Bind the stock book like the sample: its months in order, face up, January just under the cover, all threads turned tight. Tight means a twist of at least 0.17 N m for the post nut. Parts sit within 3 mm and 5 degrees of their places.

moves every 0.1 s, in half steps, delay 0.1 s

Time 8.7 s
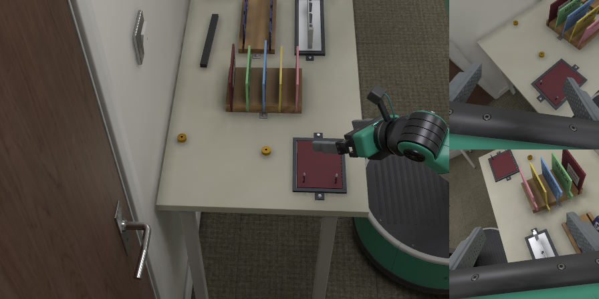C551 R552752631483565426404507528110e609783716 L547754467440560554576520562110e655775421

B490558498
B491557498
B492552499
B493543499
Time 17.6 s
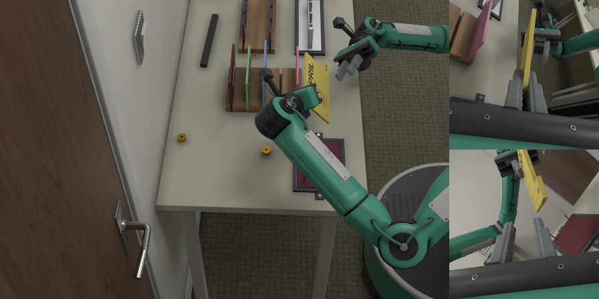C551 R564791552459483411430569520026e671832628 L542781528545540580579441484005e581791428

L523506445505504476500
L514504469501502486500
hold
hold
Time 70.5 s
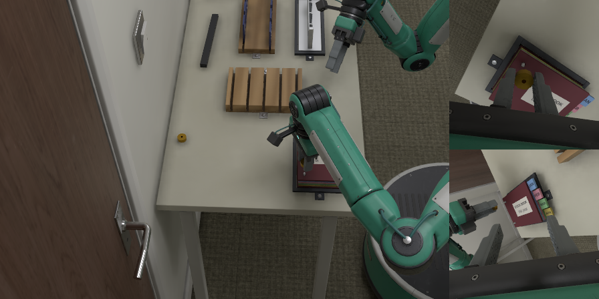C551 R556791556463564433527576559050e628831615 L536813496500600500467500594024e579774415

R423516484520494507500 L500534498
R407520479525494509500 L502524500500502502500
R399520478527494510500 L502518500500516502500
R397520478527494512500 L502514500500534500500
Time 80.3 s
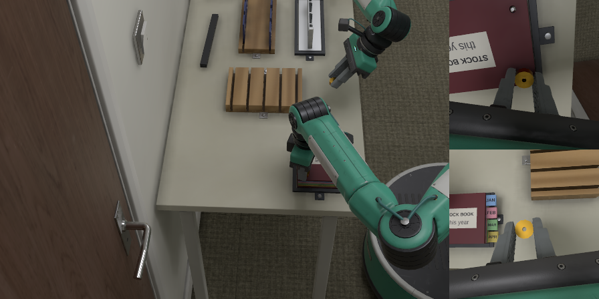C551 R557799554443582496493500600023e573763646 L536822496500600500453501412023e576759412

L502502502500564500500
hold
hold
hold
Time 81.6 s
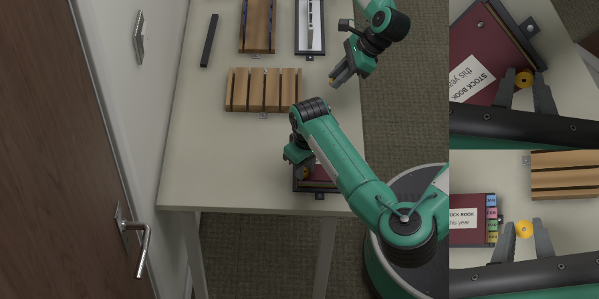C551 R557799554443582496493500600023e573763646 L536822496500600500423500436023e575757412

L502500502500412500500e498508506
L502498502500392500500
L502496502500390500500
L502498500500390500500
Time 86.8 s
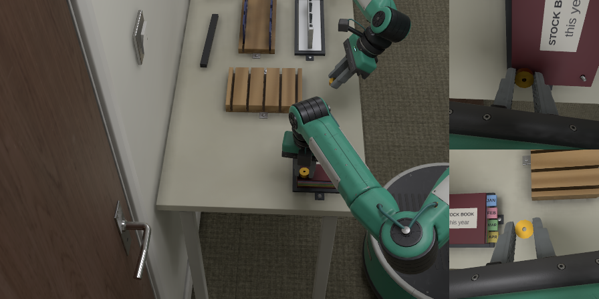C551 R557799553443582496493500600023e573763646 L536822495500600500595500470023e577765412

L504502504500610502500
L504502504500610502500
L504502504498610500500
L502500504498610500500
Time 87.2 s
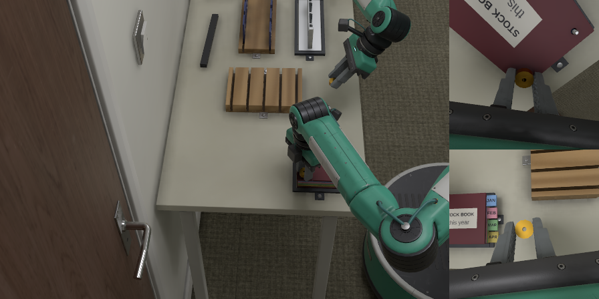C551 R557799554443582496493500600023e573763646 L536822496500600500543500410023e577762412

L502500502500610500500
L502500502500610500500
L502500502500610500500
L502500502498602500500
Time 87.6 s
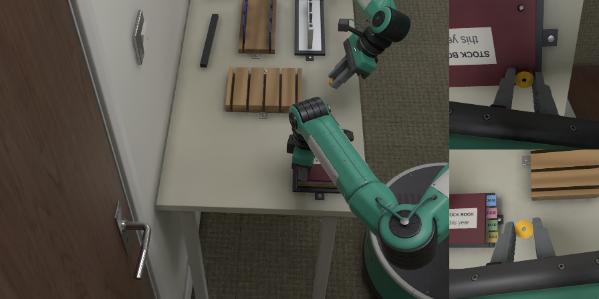C551 R557799554443582496493500600023e573763646 L536822496500600500462500407023e576759412

L502500502498564500500
L502500502500524500500
hold
hold
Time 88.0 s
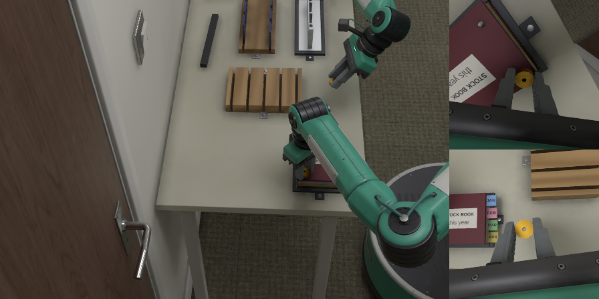C551 R557799554443582496493500600023e573763646 L536822496500600500422501437023e575757412

L502500502500452500511
L502500502500406500500e500508502
L502500502500390500500
L502496502500390502500
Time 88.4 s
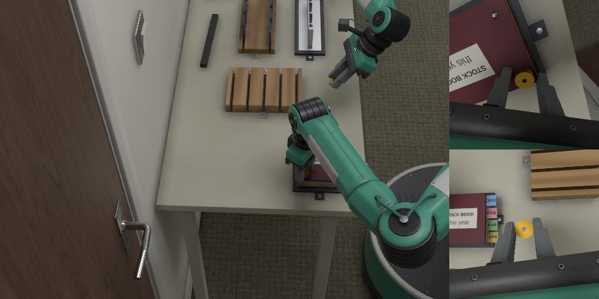C551 R557799554443582496493500600023e573763646 L536823496500600500457500410034e575758412

L502496500500390500500
L502498500502390500500
L502498500502390500500
L502498500500392500500
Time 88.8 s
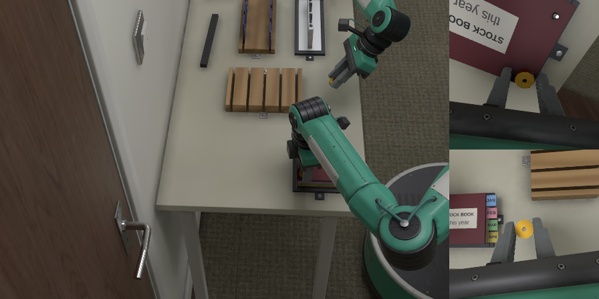C551 R557799554443582496493500600023e573763646 L536822496500600500538500407034e577762412

L502496502500392500500
L502496502500390500500
L502498500500390500500
L502498500500390500500e502512504
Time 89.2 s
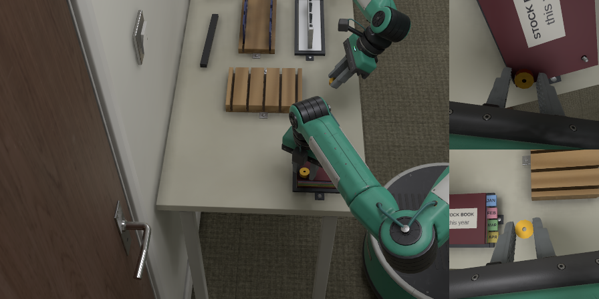C551 R557799554443582496493500600023e573763646 L536822496500600500589500455034e577765412

L502500500500390500500
L500498502500390502500
L502498502500390500500
L502498500502392500500
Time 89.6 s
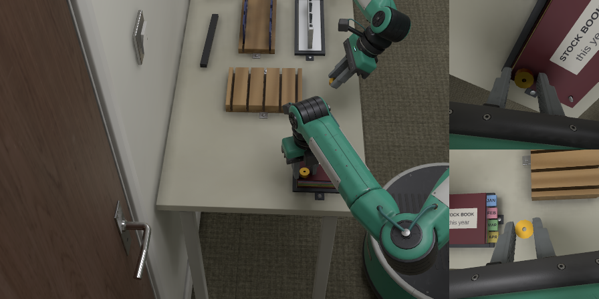C551 R557799554443582496493500600023e573763646 L536822496500600500589500545034e578769413

L502498500500392500500
L502498500500390500500
L502498502500390500500
L502500502500390500500
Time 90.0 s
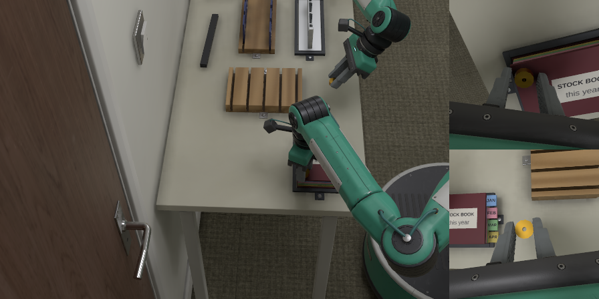C551 R557799554443582496493500600023e573763646 L536822496500600500537500593034e580772414

L502500502500390500500
L502498500500390500500e504516506
L502498500500390500500
L502498500500392500500
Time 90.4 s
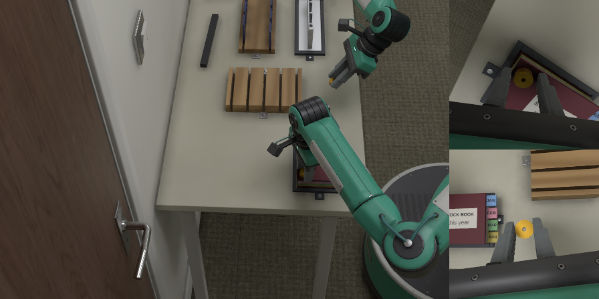C551 R557799554443582496493500600023e573763646 L536822496501600500457500590034e581777415

L502498502500392500500
L502498502500390500500
L502498502500390500500
L502498500500398500500
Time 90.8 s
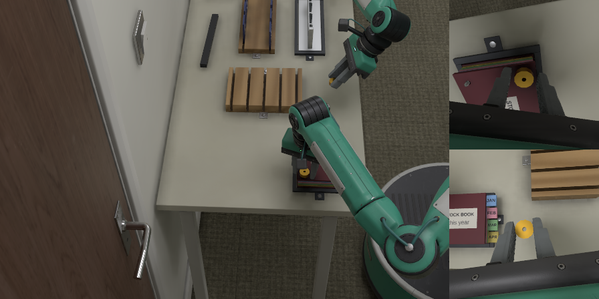C551 R557799554443582496493500600023e573763646 L536822496500600500405500530034e583782417

L502498500500436500500
hold
hold
L500498500500500500500
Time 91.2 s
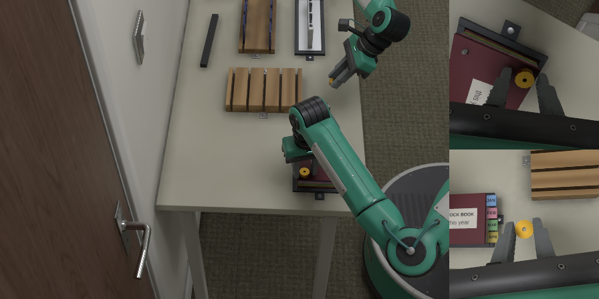C551 R557799554443582496493500600023e573763646 L537822496500600500402500481034e584786418

L500498500500508500483
L502498502500546500500
L502500502500586502500
L502500502500606502500
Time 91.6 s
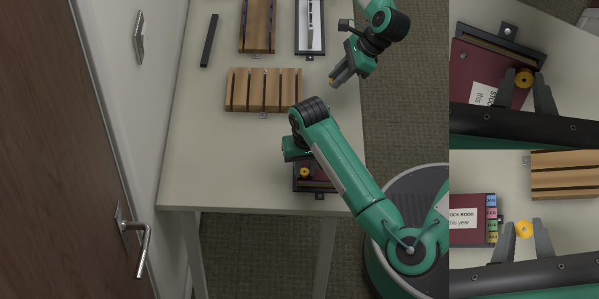C551 R557799554443582496493500600023e573763646 L536822496501600500400501504024e583783417

L502500502498610500500
L502500502498610500490
L502500502500610500500
L502500502500610500500
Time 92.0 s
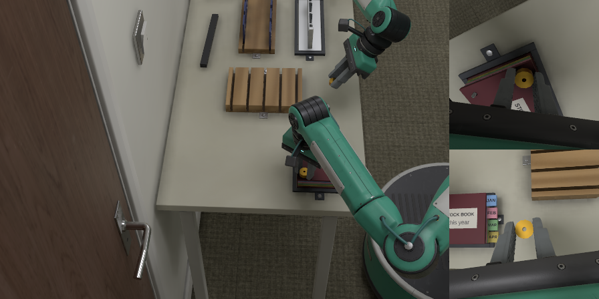C551 R557799554443582496493500600023e573763646 L536822496500600500428500569023e582779416

L502500502500610500500
L502502502500610500500
L502502502500610502500
L502502502500610502500
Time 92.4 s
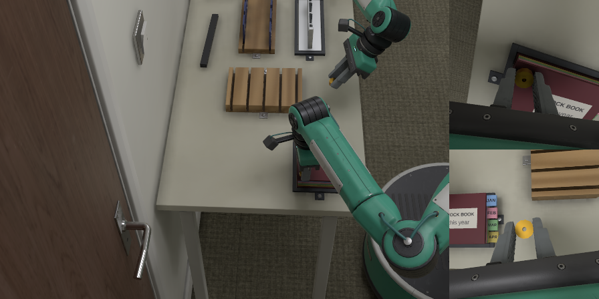C551 R557799553443582496493500600023e573763646 L536822496501600500502500600023e580774414

L502502502498610500500
L502502502498608500500
L502502502500610500500
L502502502500610500500
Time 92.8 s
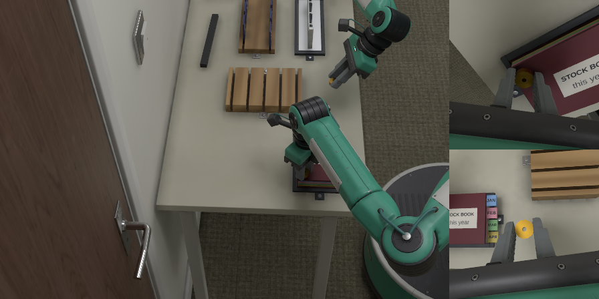C551 R557799554443582496493500600023e573763646 L536822496500600500575500567023e579770413

L502502502500610502500
L502502502500610502500
L502502502500610500500
L502502502498610500500
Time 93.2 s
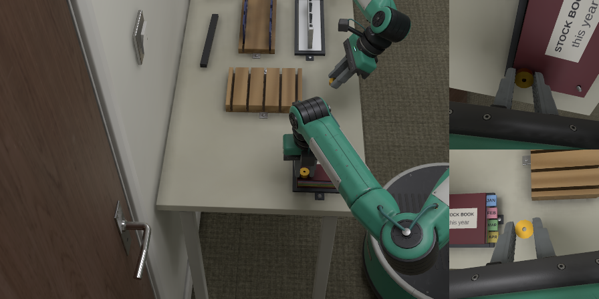C551 R557799554443582496493500600023e573763646 L536822496500600500598500480023e578765412

L502502502498610500500
L502502502500610500500e492480500
L502502502500610500500
L502502502500610500500
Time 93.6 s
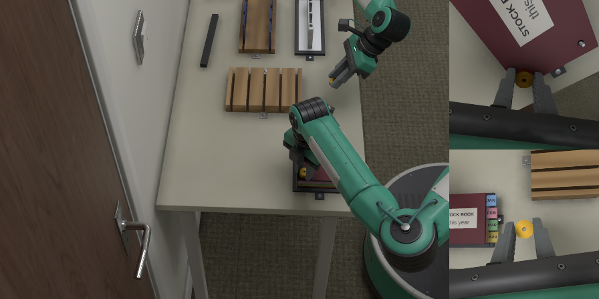C551 R557799554443582496493500600023e573763646 L536822496500600500560500420023e577762412

L502502502500610500500
L502502502498610500500
L502502502498610502500
L502502502500610502500
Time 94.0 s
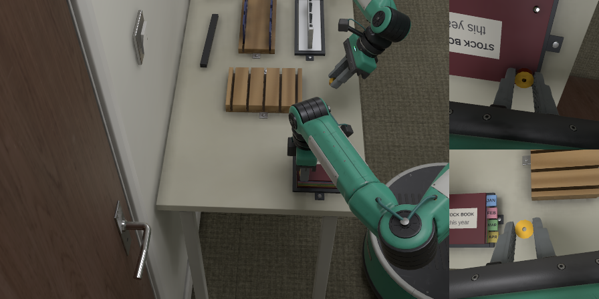C551 R557799554443582496493500600023e573763646 L536822496500600500472500404023e575758412

L502502502500602500500
L502502502498564500500
hold
hold
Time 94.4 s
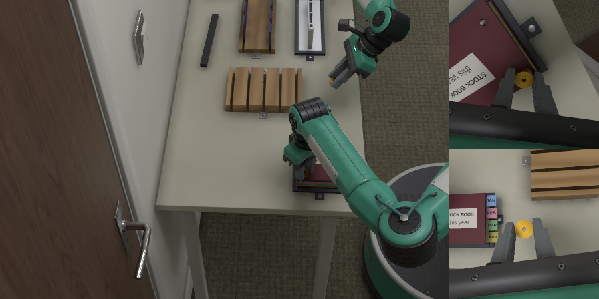C551 R557799554443582496493500600023e573763646 L536822496500600500424500435023e575756412

L502502502500500500500
hold
hold
L502500502500452500510
L502500502500406500500
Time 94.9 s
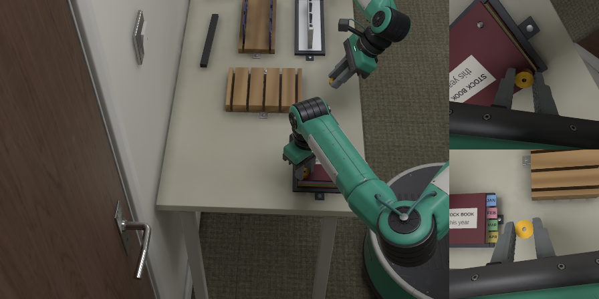C551 R557799554443582496493500600023e573763646 L536822496500600500425500434023e575756412

L502500502502390500500
L502498502502390500500e502510502
L502498500500390500500
L502496500500390500500
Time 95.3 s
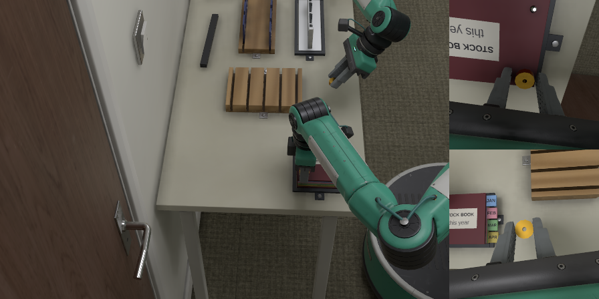C551 R557799554443582496493500600023e573763646 L536823496500600500507500400033e576759412

L502496502500390500500
L502498500500392500500
L502498500502390500500
L502498500502390500500
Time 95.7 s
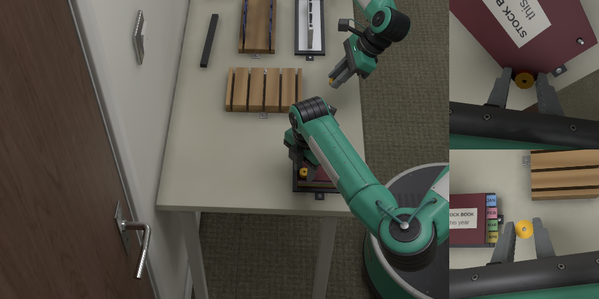C551 R557799554443582496493500600023e573763646 L536822496500600500571500430033e576762412

L502498502500390500500
L502496502500390500500
L502498500500390500500
L502498500500392500500
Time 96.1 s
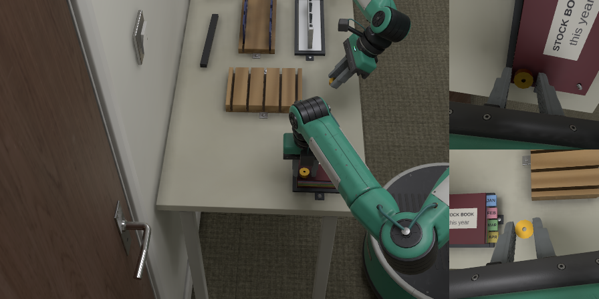C551 R557799554443582496493500600023e573763646 L536822496500600500599500516033e578767413

L502500500500392500500e500512504
L502498500500390500500
L502498502500390500500
L502498502500390500500
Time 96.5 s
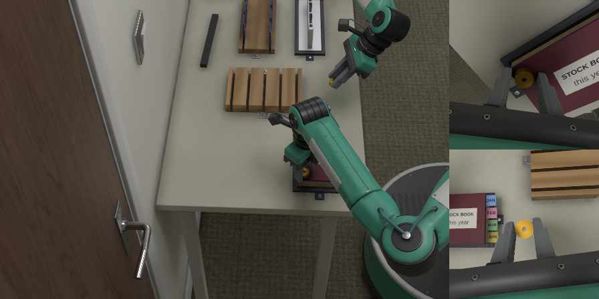C551 R557799554443582496493500600023e573763646 L536822496500600500564500577033e579769413

L502498502500390500500
L502498502500390500500
L502498500500390500500
L502500500500390500500
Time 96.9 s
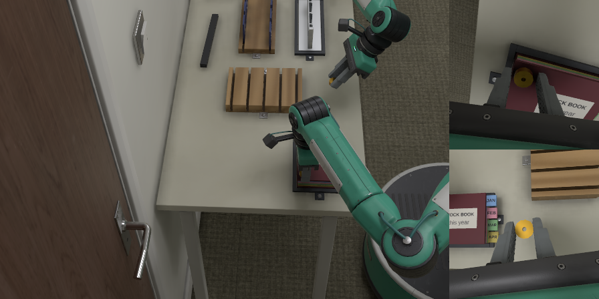C551 R557799554443582496493500600023e573763646 L536822496501600500476500597033e580775414

L502498500500392500500
L502498500500390500500
L500498502500390500500
L502500502500392500500
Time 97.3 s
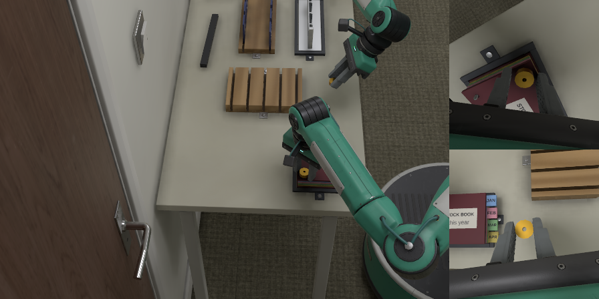C551 R557799554443582496493500600023e573763646 L536822496501600500418500557033e582779415

L502498502500392500500
L502498500500398500500
L502498500500436500500
L502498500500476500500
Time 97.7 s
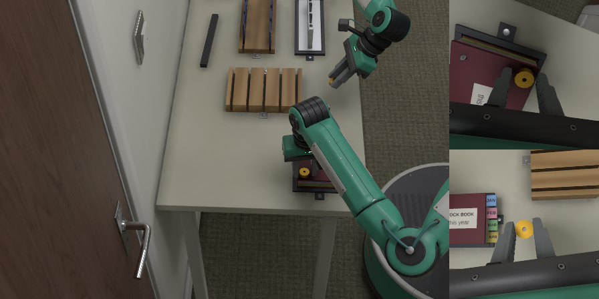C551 R557799554443582496493500600023e573763646 L536822496500600500401500483033e584786418

hold
hold
L502498502500548500484
L502498502500592500500
